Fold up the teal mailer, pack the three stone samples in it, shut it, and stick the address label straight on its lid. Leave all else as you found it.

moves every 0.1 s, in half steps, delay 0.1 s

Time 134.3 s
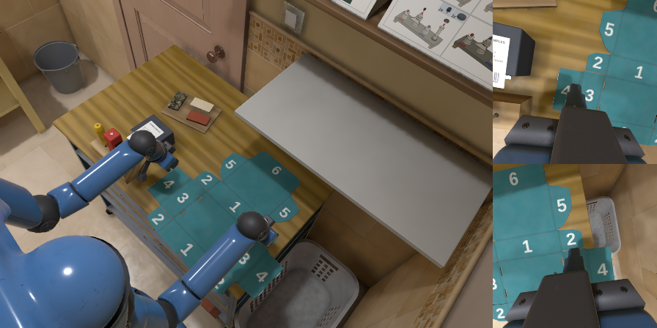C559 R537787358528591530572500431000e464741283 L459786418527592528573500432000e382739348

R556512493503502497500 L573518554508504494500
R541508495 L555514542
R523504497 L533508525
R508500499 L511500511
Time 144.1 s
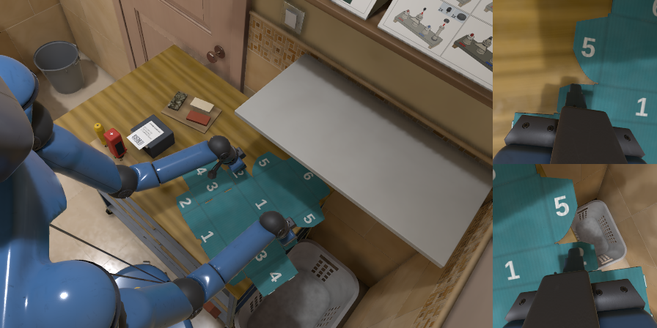C559 R558810366537590523554500416000e478747298 L515810433536590523554500416000e424750380

R532496447 L480508530
R532500454 L491520515
R523510468 L498524505
R512520482 L500520500
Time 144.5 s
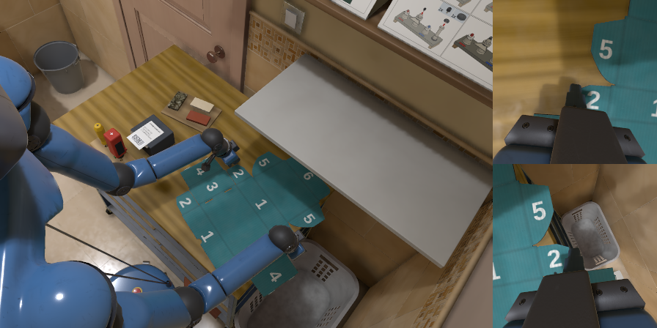C559 R564809355537590523554500416000e479748293 L510812439537590523554500416000e423750382

R503524492 L499512498
R499520498
R501512502
hold
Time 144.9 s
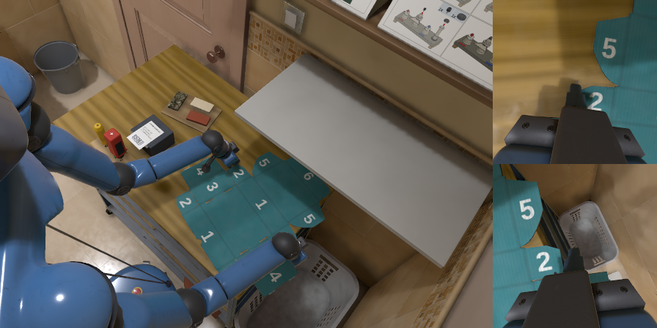C559 R566814352537590523554500416000e480748292 L510813439537590524554500416000e423750382

hold
hold
R486498519500496500500 L499506492500496500500
R476496536500494500500 L501504487500492500500
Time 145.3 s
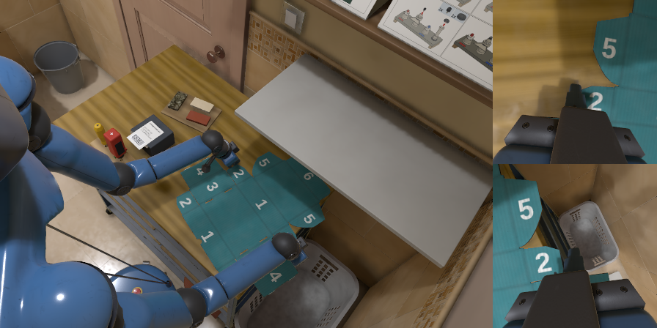C559 R566814352537590523554500416000e480748293 L510813439537590524554500416000e423750382

R483498527500496500500 L501504487
R494498511
R495494509 L502498490
R495488509 L504494489
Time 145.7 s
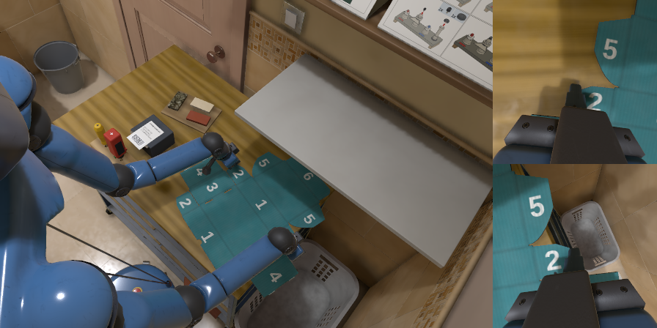C559 R563814356537590523556499417000e479748294 L510813439536590526557501418000e422751381

R495484509 L504488489
R493482509 L506482489
R491480510 L506478489
R491478510 L508476488
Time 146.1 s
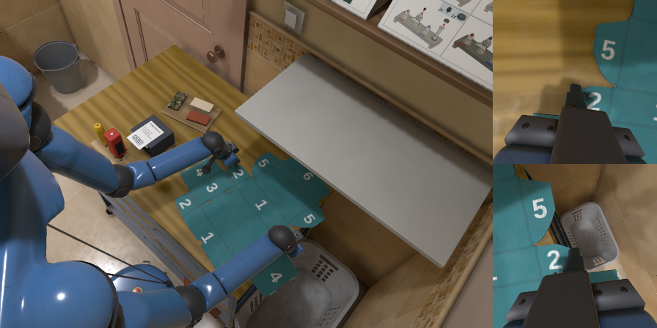C559 R563811357537590523556498417000e479748294 L510811438535590526557502418000e422751380

R490474513 L511472485
R488470518 L514468481
R484468524 L518468475
R480468530503498503500 L522468469497500497500
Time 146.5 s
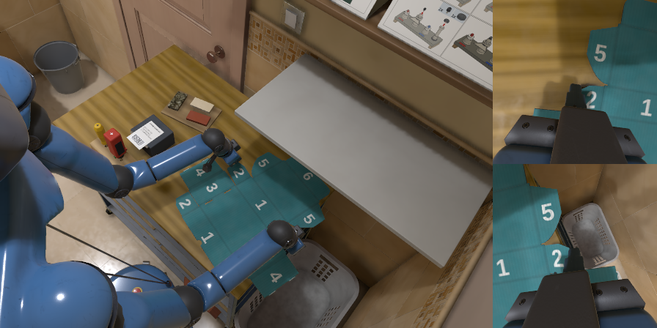C559 R562804359537590524556499417000e478748294 L511805436535590526557501418000e422751380

R476474536507498506500 L527472462491502495500
R472480542512500508500 L531480456486502493500
R470488548518500512500 L534488453482500488500
R466494552522500517500 L536496447478500483500
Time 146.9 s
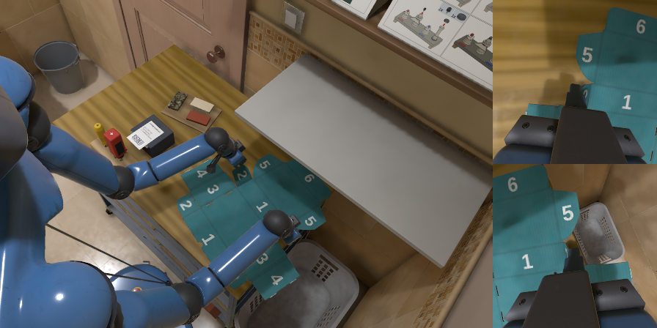C559 R557798366534590528557504418000e478748296 L516798429538590521556496418000e424751379

R463506551524500516500 L535508446475500482500
R465520550524500516500 L534522446475500482500
R469536544525500518500 L530536454476500484500
R475544539523500514500 L527544462478500485500
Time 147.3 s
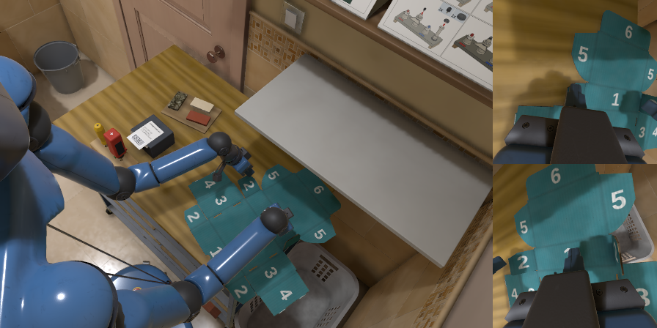C559 R549800377523587543555525420000e477748297 L524800418549587506555474420000e424751378

R481546528513500510500 L520544472487500490500
R486540517 L512538482
R492526508 L505526491
R493508499 L497508493
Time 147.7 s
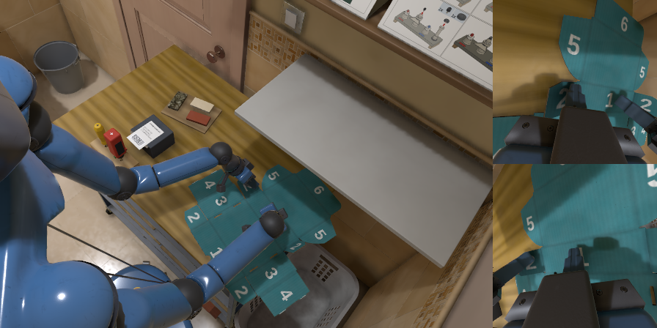C559 R545809384517584552552537423000e478747298 L529809411555584497553463424000e425750378

R477470486495498498500 L475472478502502506500
R460442467488498497500 L451444467507502510500
R463450435485500496500 L422450481510500513500
R473474407483500496500 L401472503508500514500
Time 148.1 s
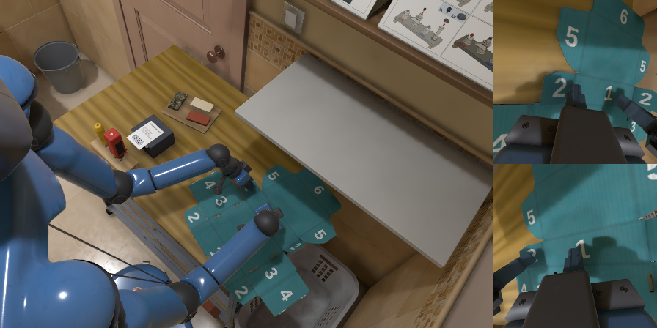C559 R540804381517586549553533422000e474749295 L524805407552586499553466422000e420752375

R483490394484498498500 L393488520508502514500
R487496393484498498500 L391494525508502514500
R487498393484500498500 L391498525508502514500
R482500392484500498500 L392500522509502516500
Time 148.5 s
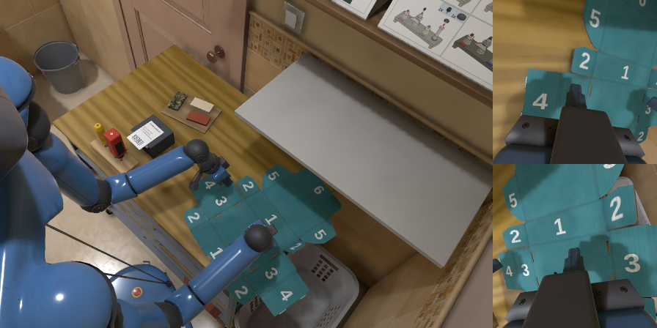C559 R535801359519590539555523419000e464754284 L501801410543590504556477420000e406756369

R468512396483498496500 L391510510509500516500
R457524401483498496500 L390522497508500514500
R451530406484500498500 L392530487508502514500
R452534414484500498500 L400534486508502514500
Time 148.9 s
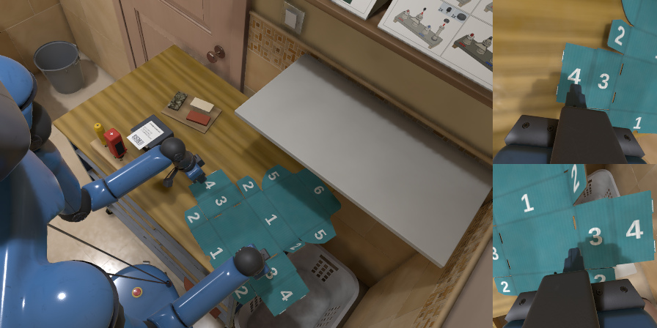C559 R529803337521594528556512418000e453756273 L478803412534594509557488419000e392756361

R467538438483498496500 L429538491508500514500
R483540466483498496500 L462542497508500514500
R494536487 L485536500
R501524497 L496524502502500504500
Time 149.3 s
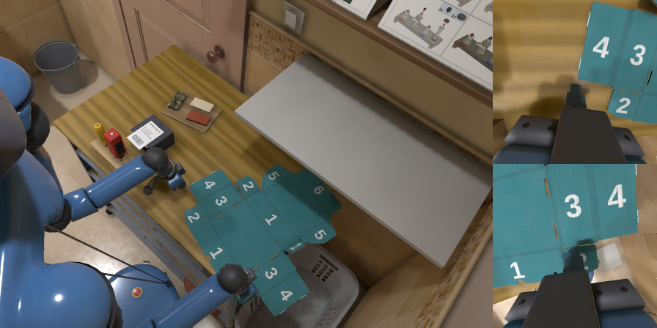C559 R521811323523596517557501418000e443756266 L462811410524596515557498418000e383755355

R500512500 L500510500
hold
L502504499
hold
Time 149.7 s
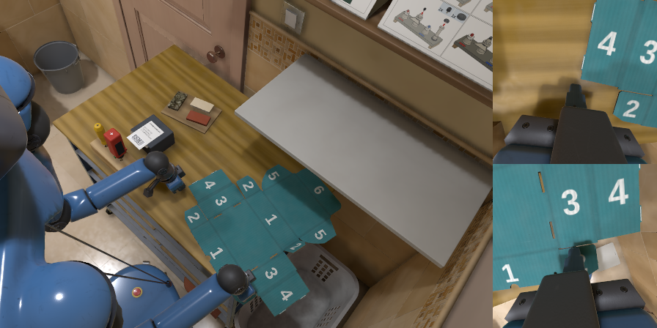C559 R521813323523596516557500418000e443756266 L461814410523596516557500418000e383755354

L503500497
L514482481
L527464462
L539472444
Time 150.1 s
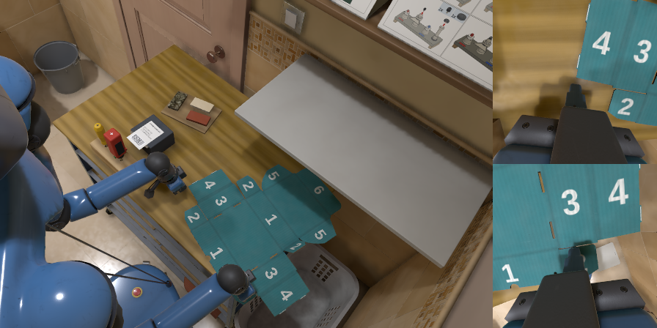C559 R521813323523596516557500418000e443756266 L463811407523596516557500418000e382755355

L548488434
L551498430
L550502433
L535512450
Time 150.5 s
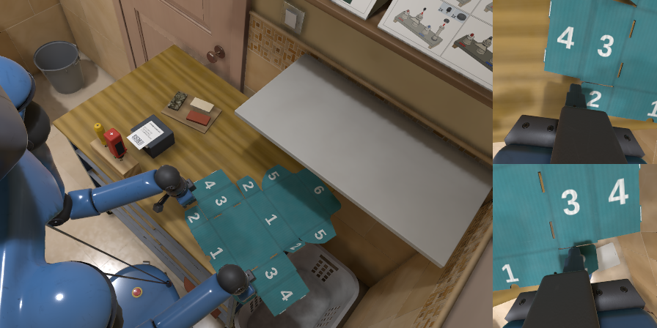C559 R521813323523596516557500418000e443756266 L473809392523596516557500418000e383755359

L520522472
L511526489
R499510503 L504526498
R494510511 L496516511
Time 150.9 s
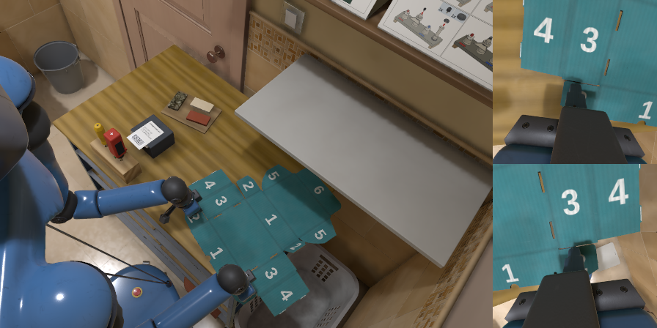C559 R521813323523596516557500418000e443756266 L477813387523596516557500418000e385756362

R486512523499502503500 L489512524500502500500
R475514543 L478512546
R467514560501502502500 L470514561499502503500
R463514566 L466514569
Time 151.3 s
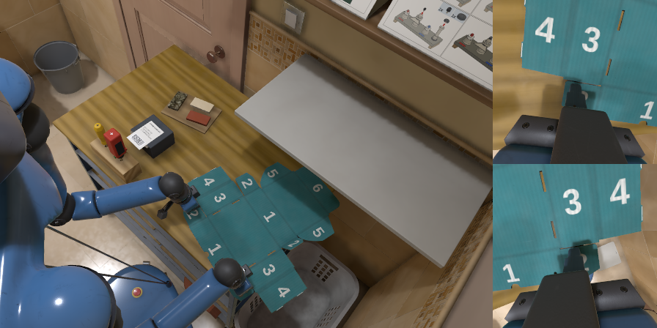C559 R518813328524596515556499417000e445756266 L474813392524596515556499417000e384755360

R462514564 L466514567
R470514552 L471514554
R479514537 L480514539501502502500
R488514523 L489514524
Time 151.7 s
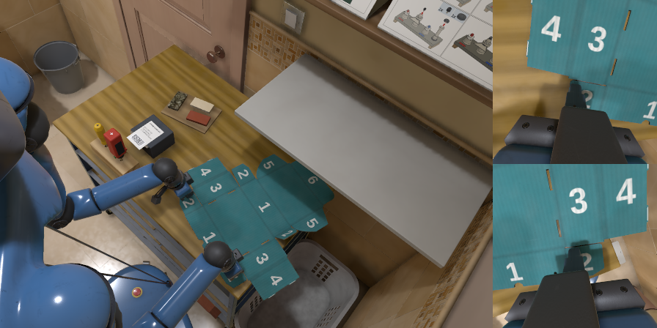C559 R511813339524596515555499417000e448756268 L468813403524596514555498417000e384755358

R495512513 L495510513
R497498508501502502500 L497498508
R501484502 L495484509
R515480478 L485480522
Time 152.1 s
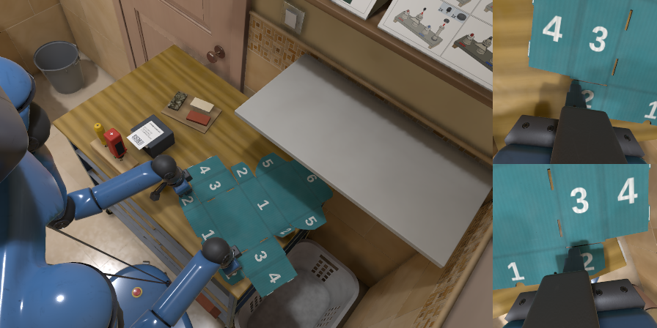C559 R510813341524596514555499416000e448756269 L467813406523596514555499416000e385756357

R525486452 L472486532
R530490439 L467492536
R531494441 L469496535
R522508460 L481508526
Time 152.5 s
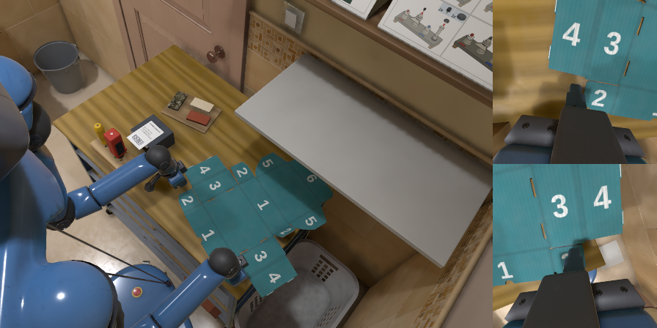C559 R516809330523596515555500416000e446756266 L462810413523596514555499416000e385755356

R514520481 L490518513
R506524493 L498522505
R502520499 L499520503
L500510500
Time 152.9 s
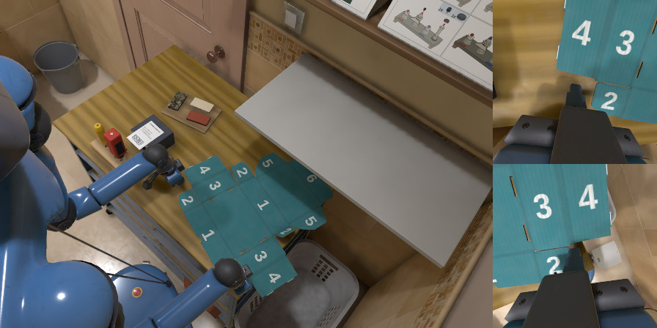C559 R519814326523596515555500416000e444756266 L460814415523596514555499416000e385755355

R500504500
hold
hold
R495504504 L524504470500502500500
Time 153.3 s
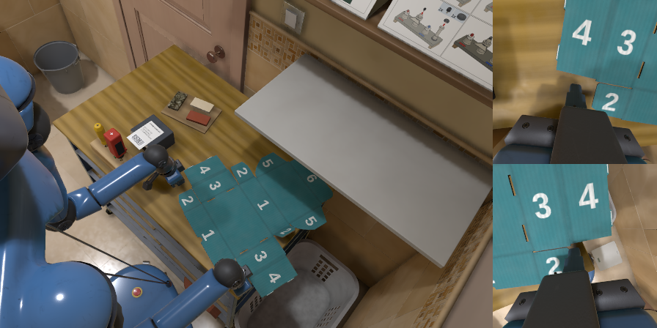C559 R518814326523596515555500416000e444756266 L460814415523596515555500416000e386755355

R490504507500502500500 L544504446
R492504506 L535504459500502500500
R496502502501502502500 L514502483
R496498506 L509498490
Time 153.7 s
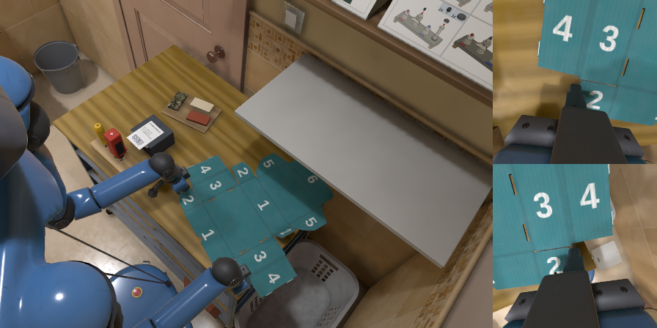C559 R518814326524596514554499416000e444756265 L465814409522596516554502416000e385755357

R497492508 L508492492
R495486509 L508486492
R493482509 L505484491
R491480510 L506480489
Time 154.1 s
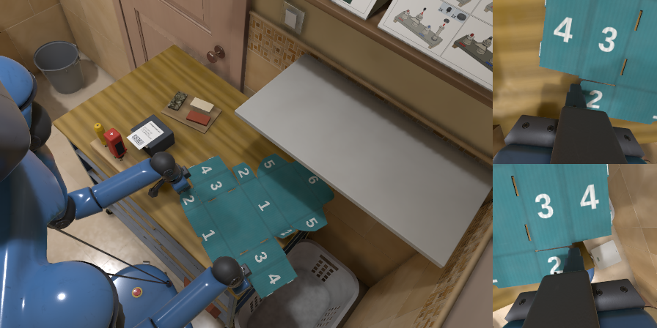C559 R518812326524596513553498415000e444756265 L466812409522596516554502416000e385755357

R492476512 L508476488
R490472517 L511472485
R487470521 L514470481
R483468527 L516468476
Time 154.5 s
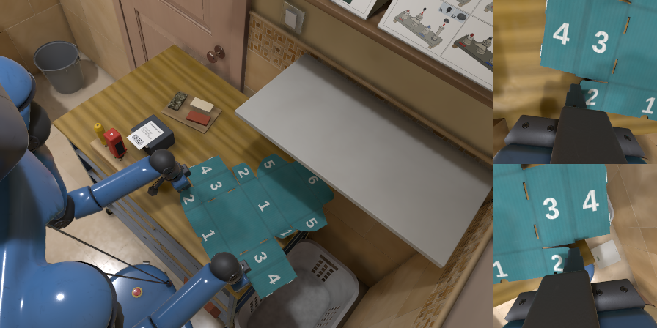C559 R517806328524596513553498415000e444756265 L467806407522596516554502416000e385755357

R479470533 L521472467
R474480541503500503500 L526480459495500498500
R469492550506500504500 L532492452491500495500
R472502551515500511500 L535500455485500489500
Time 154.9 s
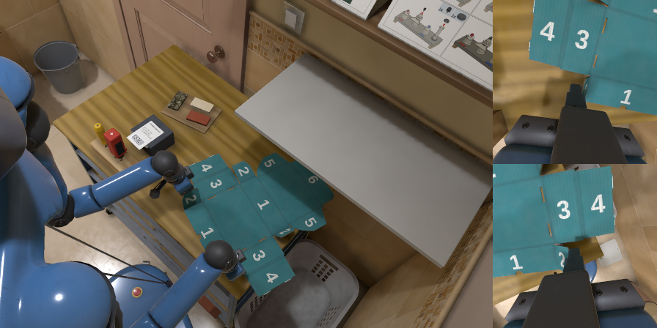C559 R512800335524596514553500415000e446756267 L471800400523596515554500416000e385755359

R473506549524500516500 L531504456476500484500
R472510547529500516500 L529510455472500481500
R471518543529500518500 L527518456472500481500
R473530538529500518500 L523530462472500481500
